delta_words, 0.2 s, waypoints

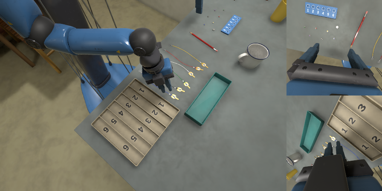R 71 537 272, 37 91 -16, -93 36 -10, 16. L 275 506 695, 24 97 -4, -62 12 -77, 94. Camera 625, -3 91 41, 100 3 0

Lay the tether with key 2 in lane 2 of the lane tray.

R right 7 down 31 away 18 tipnear 11 ccw 19 tipleft 3 L right 0
